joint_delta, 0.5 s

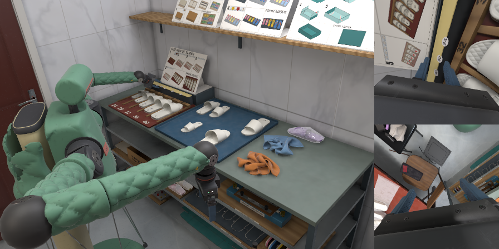R joints 22 114 -16 125 113 -83 26, 491 -552 275, 0 0 -100, 0 100 0, 110. L joints 87 109 -97 93 -114 28 -61, 547 1019 115, 71 40 -58, -50 -28 -82, 36. Torso joints 591. Base. Camera 296 -1325 1043, 17 86 -49, 97 -23 -8

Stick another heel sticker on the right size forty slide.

L496483493480501488503500 B500500500
